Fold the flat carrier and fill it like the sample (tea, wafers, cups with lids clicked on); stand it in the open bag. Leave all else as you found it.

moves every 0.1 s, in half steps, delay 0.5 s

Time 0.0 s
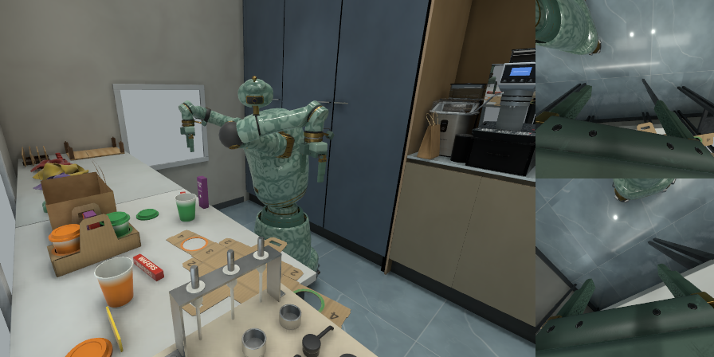C519 R394581623500600499539499408110e403540693 L542575483501600500540500408110e470537484

hold
R501496502 L503496501
R503486501e505482502 L503488501e501484506
R503474501e513464502 L503476501e503468514
R503462501499500503500e515452503 L504466503e503460519
R504454503e517448502 L504458503499500503500e503454521
R503448501e516444500 L501450502e504448523
R500444500e517440498 L500444500e504446523
R503446501e517442498 L503446501e502448524
R503450501e515446498 L503450501e501450522
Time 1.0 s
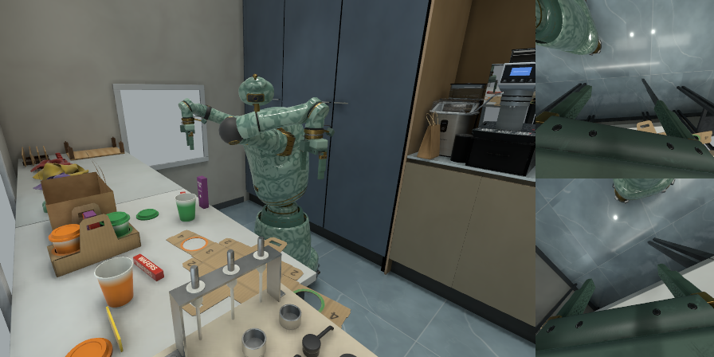C519 R394577623499600499539499408110e405537694 L542571483501600500540500408110e471534485

R501458502e513452499 L501458502e502458520
R500460500e513454499 L500460500e501462518
R500464500e511460499 L500464500e502466515
R500466500e509464500 L501466502e502468515
R500460500e511456499 L500460500e502462517
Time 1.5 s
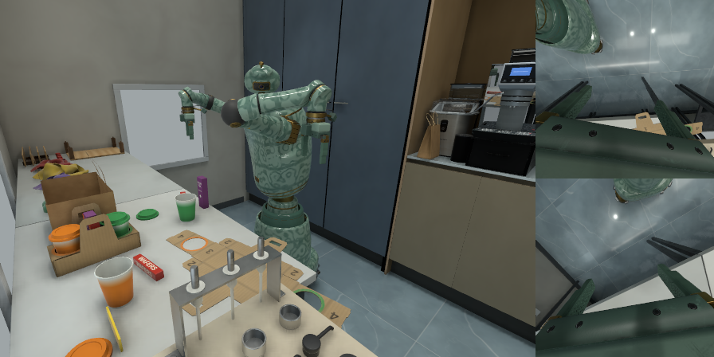C519 R395562623499600499539499408110e409521693 L542557483500600500539500408110e472520491

R501454502e512450498 L500454500e503456519
R503456501e512450498 L503456501500500500500e503458519
R500456500e511450496 L501456502e503458519
R500456500e511452496 L500456500e503460519
R500460500e510458497 L500460500e502462515
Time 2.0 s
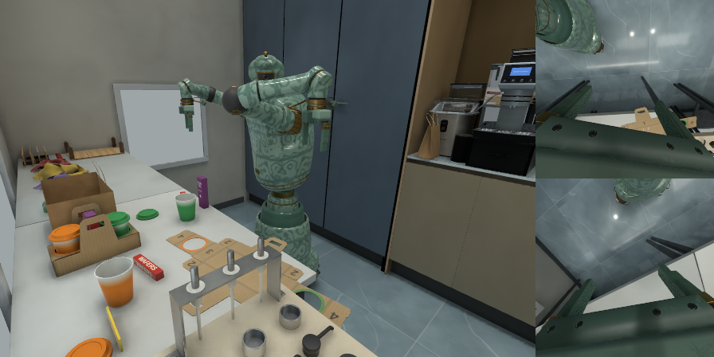C519 R394552623499600499539499408110e412509693 L542547483500600500539500408110e472509496

R500466500e508462498 L500464500e501468513
R500464500500500500500e510456497 L500460500e502462515
R500464500e507460496 L500464500500500500500e502464515
R500470500e507462496 L500470500e501470513
R500480500e505468497 L500478500502500499500e500478509
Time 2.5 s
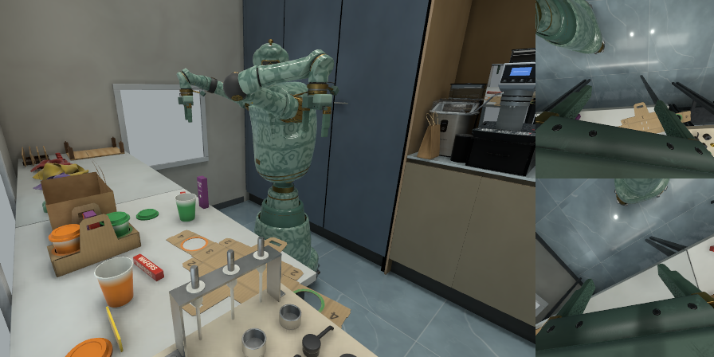C519 R395540623499600499539499408110e416496692 L542535483500600500540500408110e473498500

R498490501502500499500e503480496 L500486500
hold
hold
hold
L500498500
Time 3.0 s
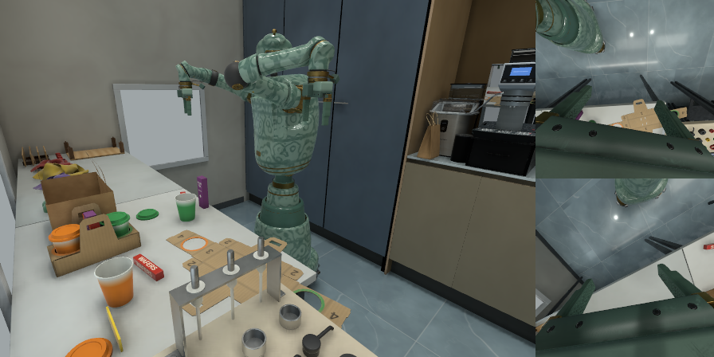C519 R394532623499600499539499408110e418485691 L542526483500600500540500408110e474489504

hold
B501501501
B503505504
B506509509
B508514514
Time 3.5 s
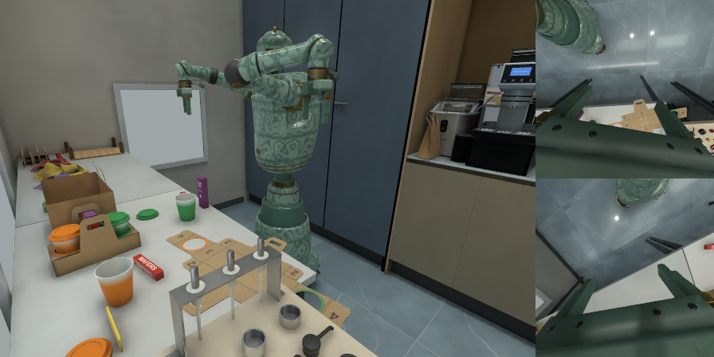C519 R394531623500600500539500408110e418483691 L542525483500600500540500408110e474487505

R502498495500500500500 B511518518
L502500499 B514523522
B516527526
B519531530
R502498499 B521534534
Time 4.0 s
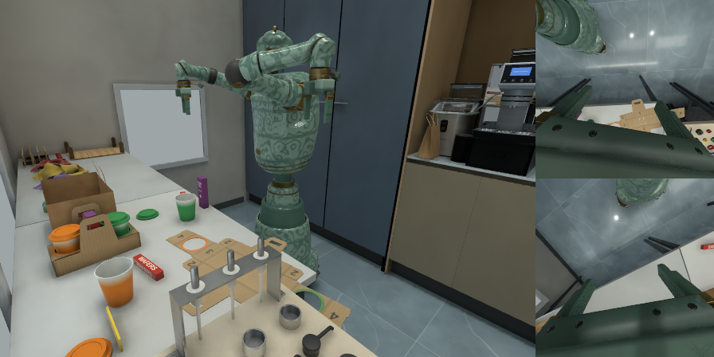C519 R393531618500600499541500409110e417483687 L543525480500600500541500409110e475487502

B522537537
B523540539
B525543540
B526544542
B526545544
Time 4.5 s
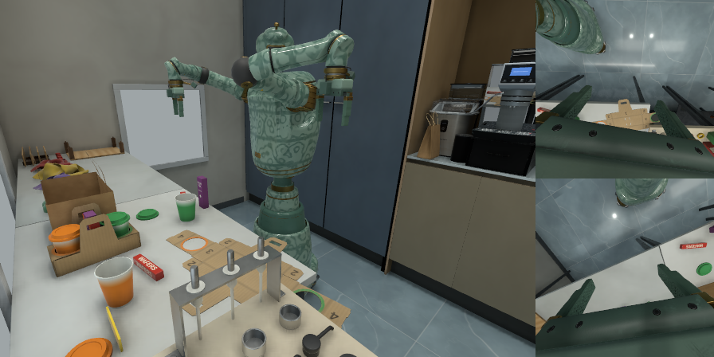C519 R391531589500600499549500413110e409483662 L554525466500600500550500413110e483487483

B527546545
B527547545
B527547545
B526546544
B526544543
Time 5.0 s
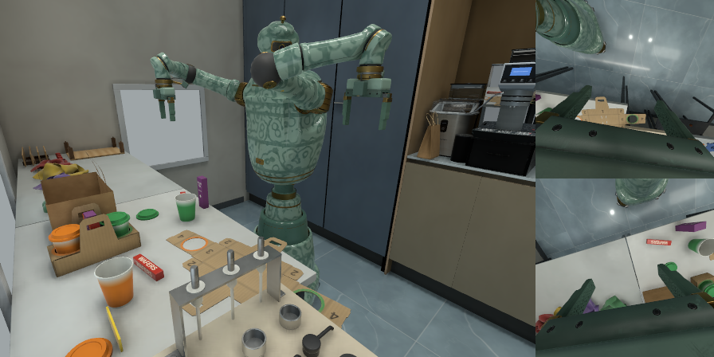C519 R394531543500600499562500421110e400483620 L573525446500600500562500422110e500487453

B525543542
B524540539
B523538536
B521535534
B519532531
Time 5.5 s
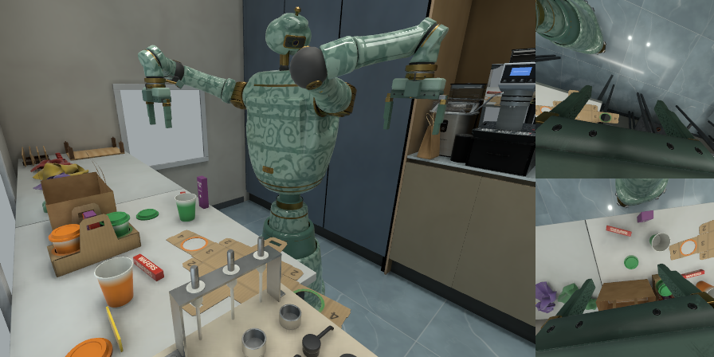C519 R405531493500600499574500433110e399483570 L598525428500600500574500433110e525487422

B517528528
B514524523
B512519519
B509515515
B507510511
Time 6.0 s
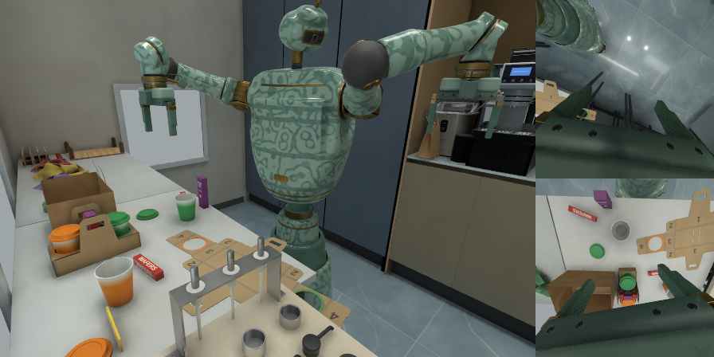C519 R421531454500600500583500444110e404482528 L621525416500600501583500444110e550487400

B504506505
hold
hold
hold
hold
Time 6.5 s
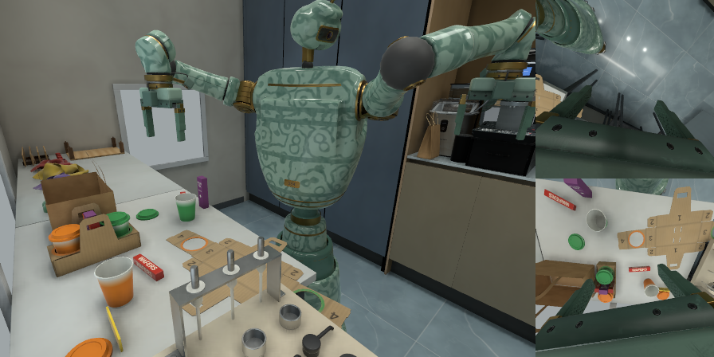C519 R431531434500600500587500450110e409482504 L634525411500600501587500451110e566487388

hold
hold
hold
L496500484497504495500
L488500461492510486500
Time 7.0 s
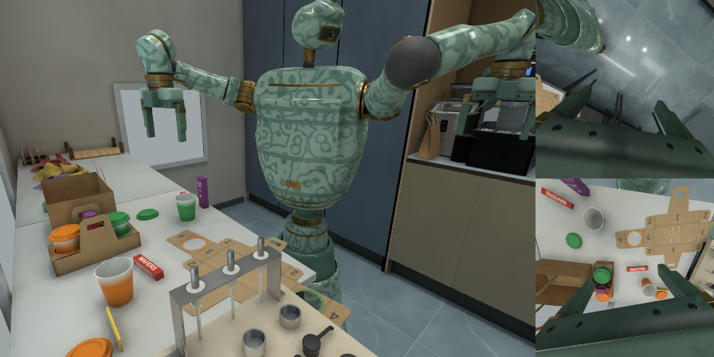C519 R432531433500600499587500450110e410483501 L634525411500600500587500451110e567487387

L477498426484518475500
L468496392477524462500
L459494356470532450500
L450492327463540441500
L443490310459544438500
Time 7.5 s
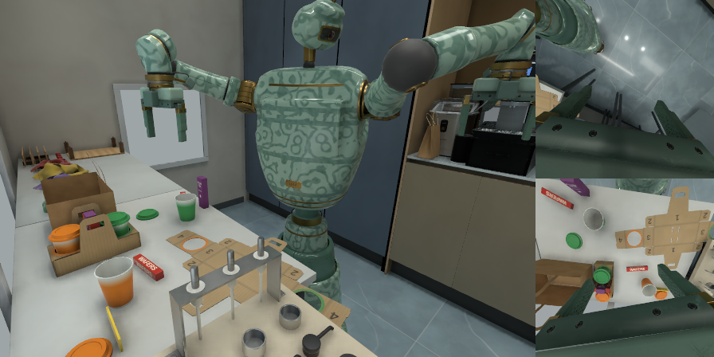C519 R432531433500600499587500450110e410483501 L634525408503600499586497449110e566488387

L440486309460546435500
L437478324461550430500
L432470348466556423500
L429460384473558414500e656598535
L423452415476558411500
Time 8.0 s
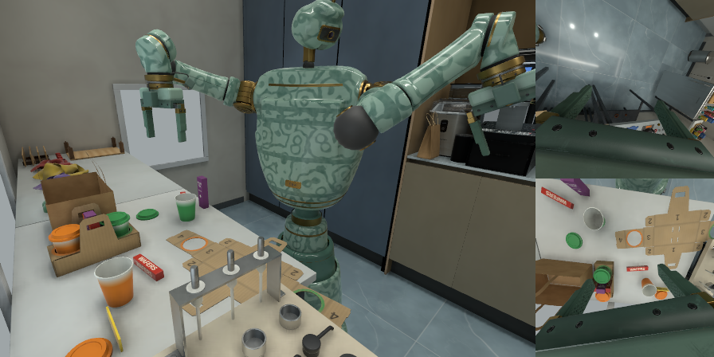C519 R432531433500600499587500450110e410482501 L624523372541586469557450435110e547518394

L406446438477560412500
L387450453478564414500
L359456468478572419500
L333464483479576425500
L316470499478580428500
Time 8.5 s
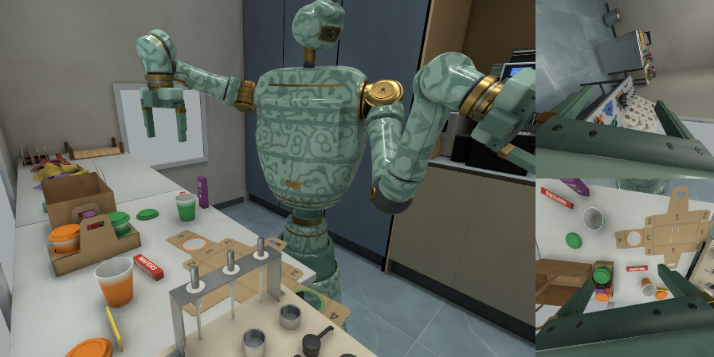C519 R432531433500600499587500450110e410483501 L606515332559533426476420445110e576560404

L318478514476582431500
L346484532474574441500
L379488546474562453500e573442483
L397490553476554461500e584406470
L433494537485538474500e570412473
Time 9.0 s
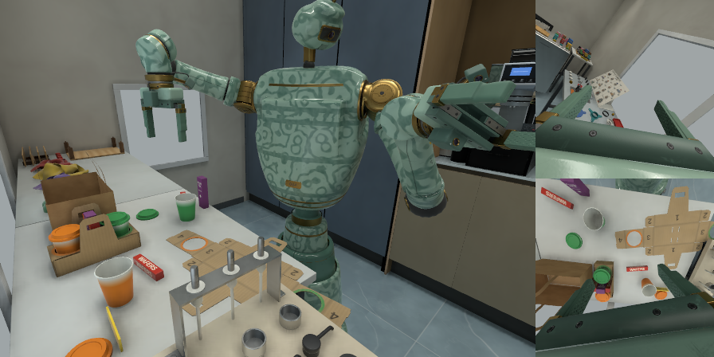C519 R432531433500600499587500450110e410483501 L569505322509489401408461496110e601564408

Le535454490
L499498503
hold
hold
hold
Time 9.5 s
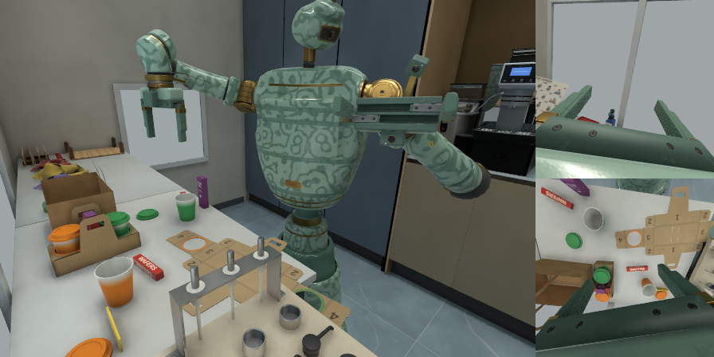C519 R432531433500600499587500450110e410482501 L534503331448480417415509551110e619550403

L501496502
hold
hold
L501498502
hold
hold
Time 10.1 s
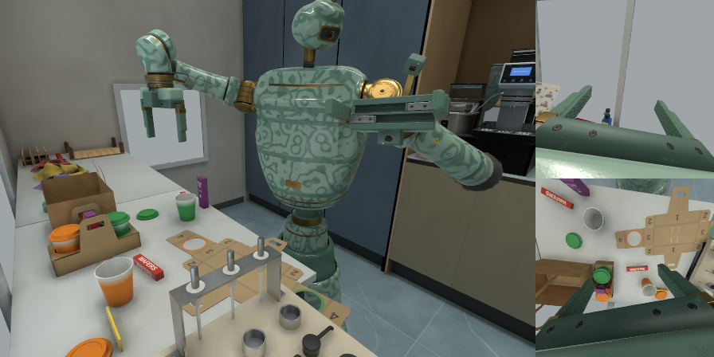C519 R432531433500600499587500450110e410482501 L533503332444481419417511555110e624544402

R505510493 L487498514495508496500e516478496
R513524482498502501495 L470498533489520488500e527454492
R521546463496502502500 L443498561479536479500e536426487
R531564449495504503491 L420502587472552470500e534406483
R534572442493504504500 L413508603466560464500e522402481
R533572443493504504500 L413514612464564460500e504406477
R533572443493504504495 L420526615461566455500e488406475
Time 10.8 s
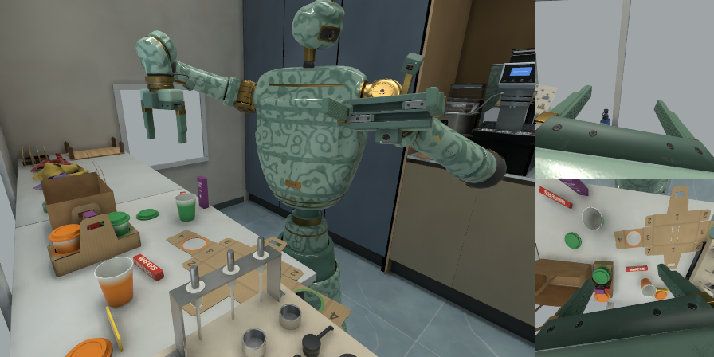C519 R433533431500600499587500450110e410483500 L531502334441480422420514558110e625542401

R533574440493506504500 L432542613457566451500e475406475
R536578437493506504492 L444558606455564447500e463416475
R540584432493504504500 L458584601447564438500e449430473
R543590428491504505500 L471610589440562433500e442446473
R543590426491506505500 L486628574435564433500e424460471
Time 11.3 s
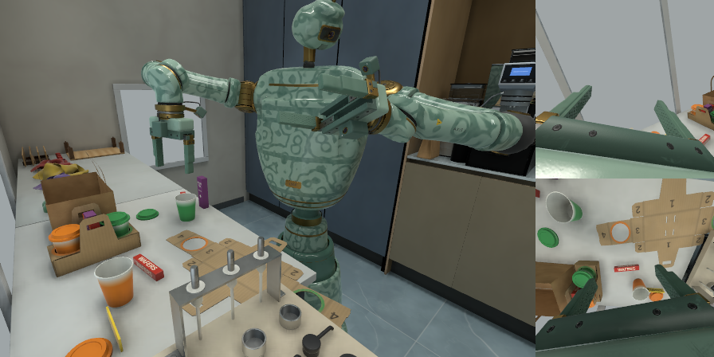C519 R440550417497600495585500447096e413490487 L510504358407488465464551578110e630520396

R542592427491506505500 L500642557436566437500e418474472
R539582430491504505500 L511650540436572446500e415492474
R538576440491504505500 L519662526439576456483e410508477
R526554456493504504500 L523654512451572465500e420524483
R515532473 L521638505460562474466
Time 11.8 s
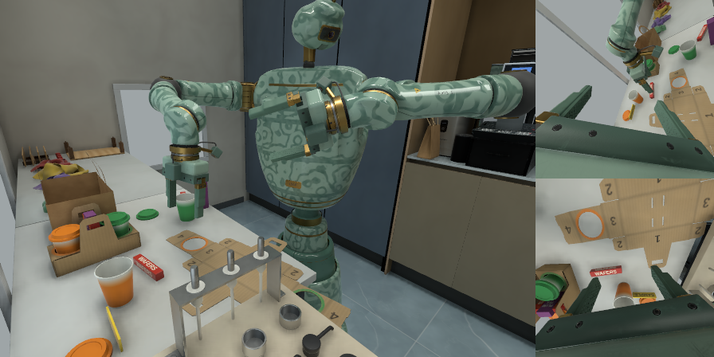C519 R451573399493599491582501443088e422502470 L498526384409538516541580544110e620500389

R507514487 L515612503474542482500
L508586502486520492460
L504566503494508497500
L501554502497502499471
L500544500
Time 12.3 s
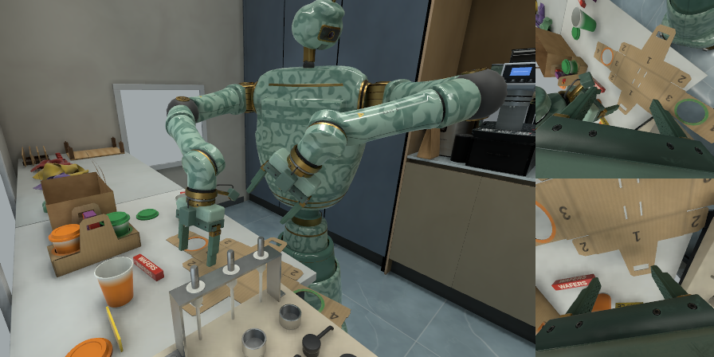C519 R459591384489598486580500440088e438517456 L502567391452583530574556463079e598500383

L500534500
L501518502500500500500
hold
hold
L500498500
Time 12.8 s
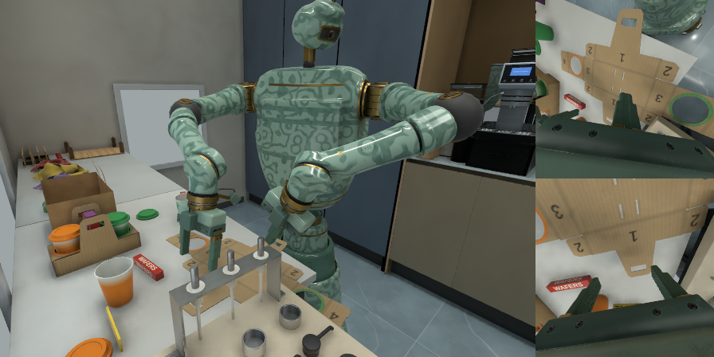C519 R460592383489598485580500440088e440518455 L503588391463588528570547446000e589511382

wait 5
R501498502
hold
hold
hold
L496512500
L488526500500498500500
L481546499
L476562497500496500500
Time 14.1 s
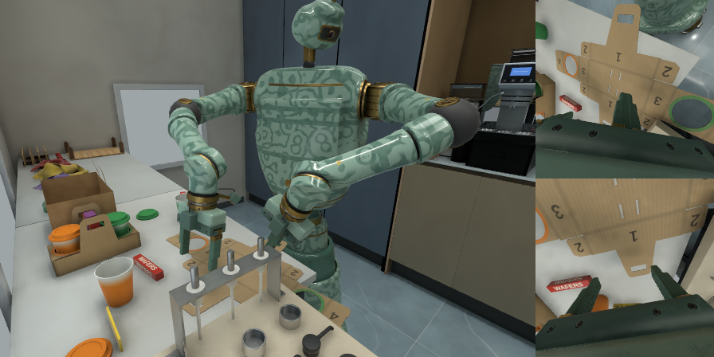C519 R460592383489598485580500440088e440518455 L503592391463588529570547447000e588514382

L477560496
L483546498
L489534501e480518504
L494526501
hold
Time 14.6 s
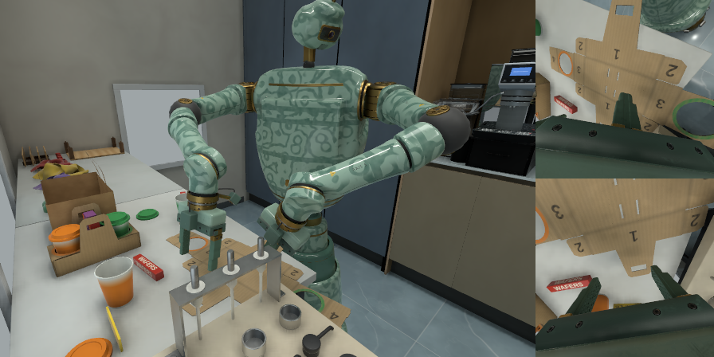C519 R460592383489598485580500440088e440518455 L500599391463588528571547447000e585517383

L500504500
hold
hold
hold
L500502500
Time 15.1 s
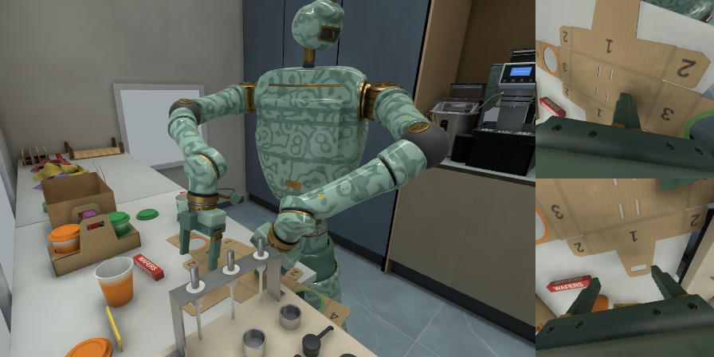C519 R460592383489598485580500440088e440518455 L497610390463588528571547448000e579525384

L500506500
L501508502
L501508502
L501498502
hold
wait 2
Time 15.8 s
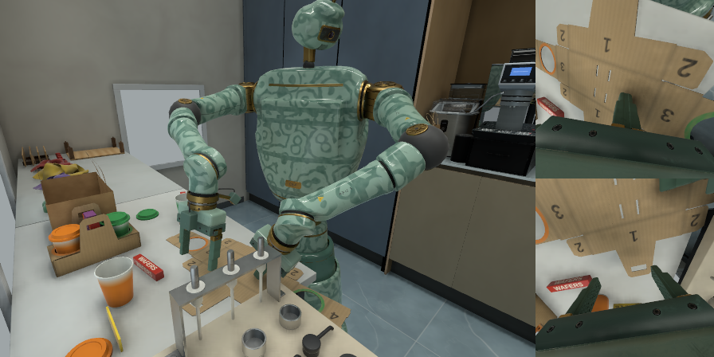C519 R460592383489598485580500440088e440518455 L497611390462588528571547448000e578526385

hold
L500500500
L501500502
L500502512500496500500
L499504523500494500500
L498504533500492500500
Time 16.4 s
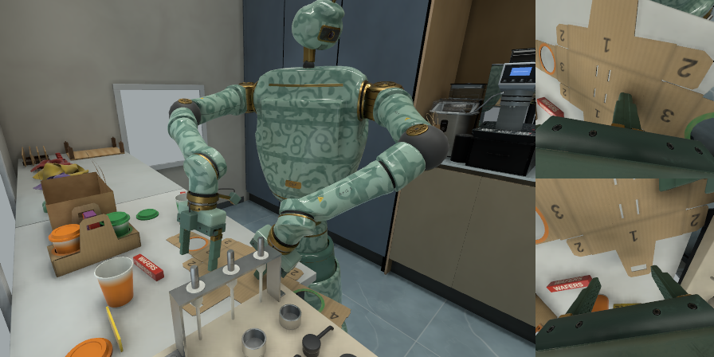C519 R460592383489598485580500440088e440518455 L497611390462588528571547448000e578526385

L498504538500492500500
L498504542500492500500
L498504542502490499500
L499504539502492499500
L500504532500494500500
L500504521
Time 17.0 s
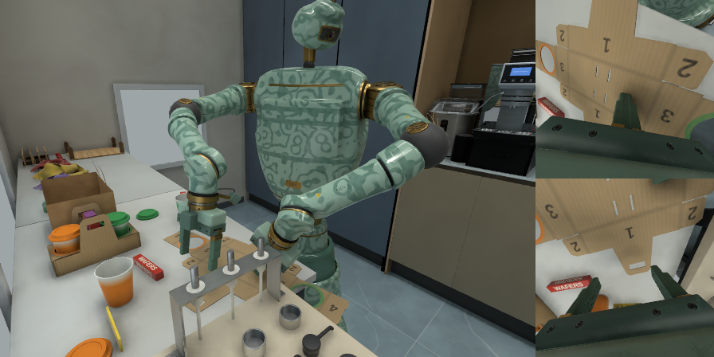C519 R460592383489598485580500440088e440518455 L497611395461588525574547451000e579525384

hold
L500504504502500499500
L499502503
hold
L499504503
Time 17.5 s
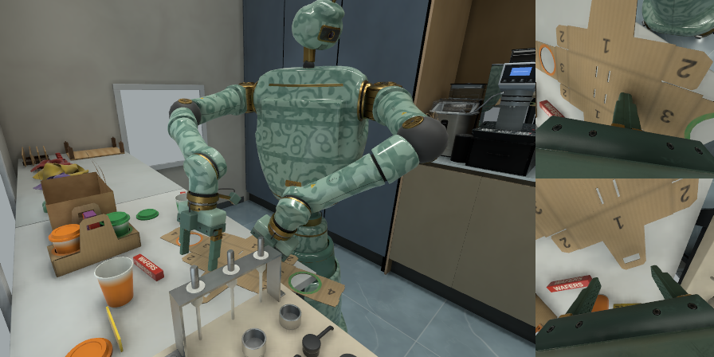C519 R460592383489598485580500440088e440518455 L496611403459588522577547457000e577522384

L499508503
L499514503
L499516503
L499516503
hold
hold
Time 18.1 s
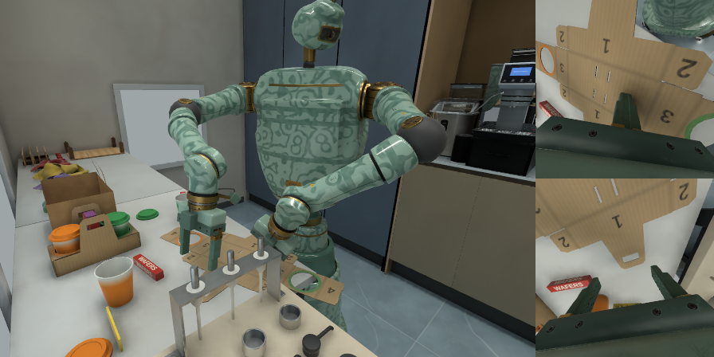C519 R460592383489598485580500440088e440518455 L496612404459588523577547457000e576522384

R500510496500496500500 L499518503
R500522488500494500496 L499520503
R504540477500488500500
R505552472500484500500
R504552477500486500500
R501542486499492498500
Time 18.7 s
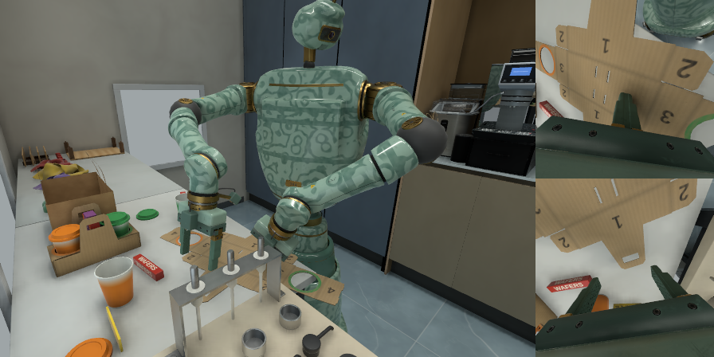C519 R460592383489598485580500440088e440518455 L496612404459588523577547457000e577523384

R501532493
R501524497498498501500
R499514498
hold
hold
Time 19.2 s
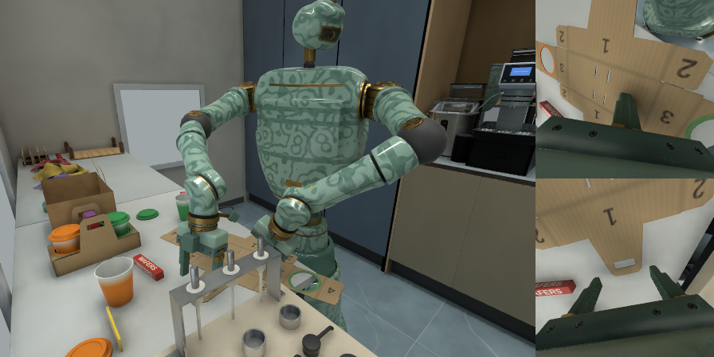C519 R461604378490598485586500449084e448527452 L496612404459588523577547457000e577523384

hold
hold
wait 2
R496500497
hold
R499502498
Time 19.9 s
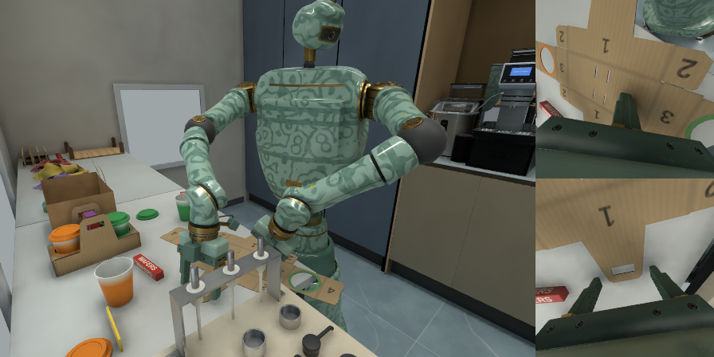C519 R461608377490598483587500450084e450530452 L496612404459588523577547457000e577523384

hold
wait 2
R499504498
R499508498
R499508498
R499506498
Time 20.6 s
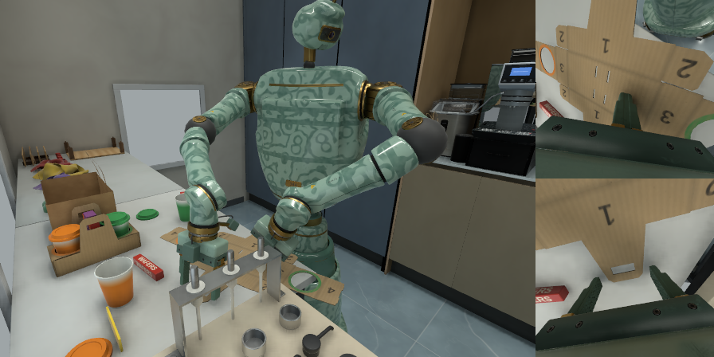C519 R461608377490598483587500450084e451530452 L496612404459588523577547457000e577523384

R498504501
hold
R497502499
hold
hold
hold
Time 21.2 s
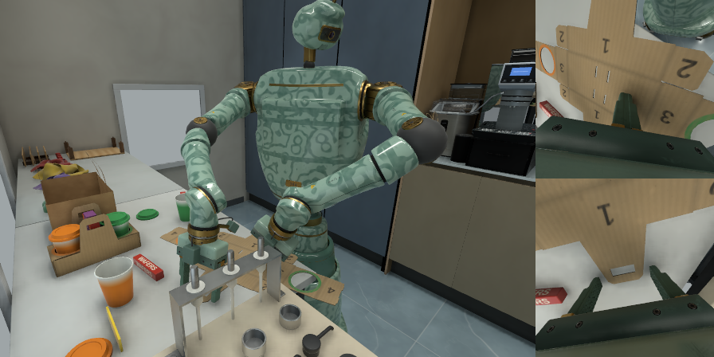C519 R461610377490598483587500450084e452531452 L496612404459588523577547457000e577523384

R499504498
R499508498
R500508500
R500510500
hold
hold
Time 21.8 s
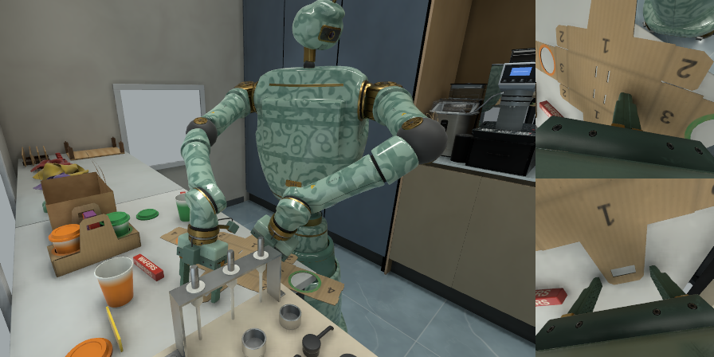C519 R461610377490598483587500450084e451531452 L496612404459588523577547457000e577523384

R498510501502500499492
R498508501 L499522503
R500508500500500500492
hold
R500508500500500500492
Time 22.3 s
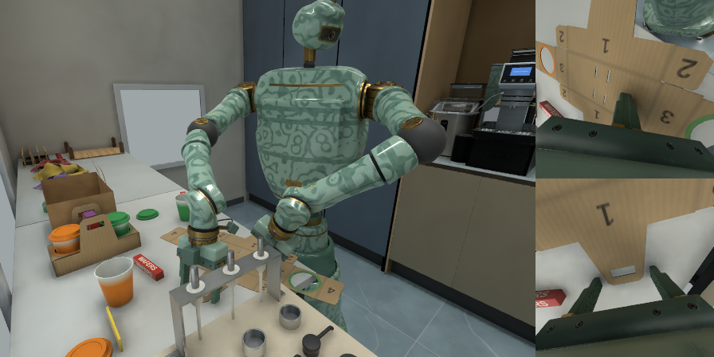C519 R461610377491598483587499450084e452532452 L496612404459588523577547457000e577523384

hold
hold
R501492502502500499500
R503472505505500497492
R507448512507500496500
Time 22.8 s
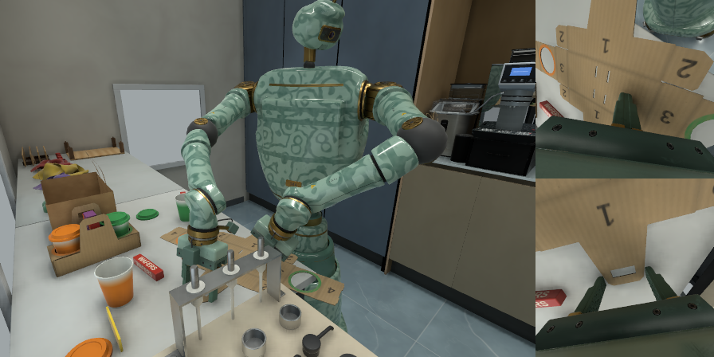C519 R461610377491598483586499450070e452532452 L496612404459588523577547457000e577523384

R513434520507500496500 L499520503
R519432531
R527436540504500495500
R532446549503500496500e457454517
R534456554501498497500
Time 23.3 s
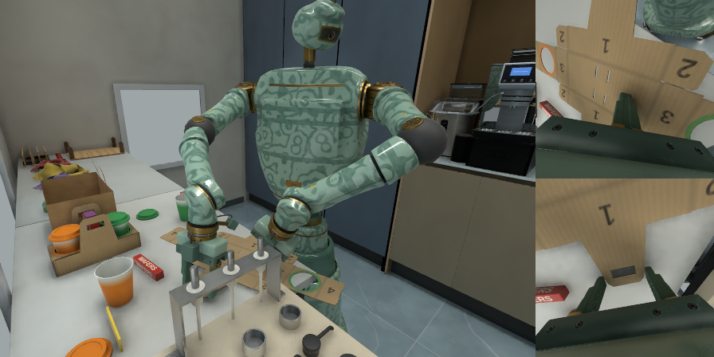C519 R461606377492598485586500450068e450530452 L496612404459588523577547457000e577523384

R540466560499498498500
R542476564499498498500
R545490569
R545504569504496495500
R545520569510496492500
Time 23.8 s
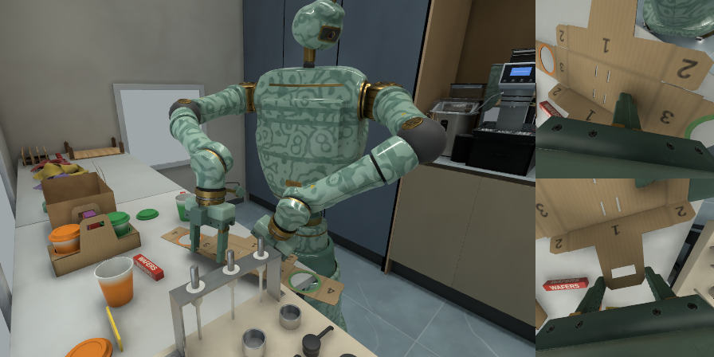C519 R466589386492599486586500449068e439518455 L496612404459588523577547457000e577523384

R542532564511496491500
R532538553511500491492
R520526537
R509512516504500498500
R502504504
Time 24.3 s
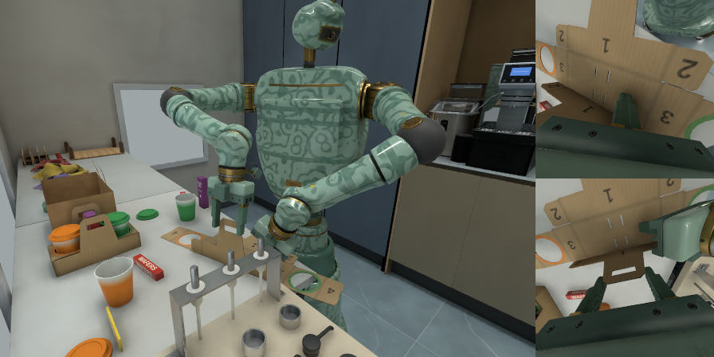C519 R476584404492599486586500449067e432510460 L496612404459588523577547457000e577523384

hold
R499500498500500500517
hold
hold
hold
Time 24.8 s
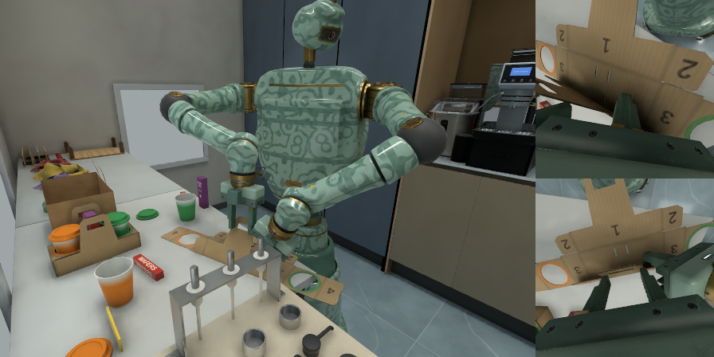C519 R483590413496600492586499449052e431514460 L496612404459588523577547457000e577523384

R497502499500500500519
hold
hold
R507500496 L499522503
hold
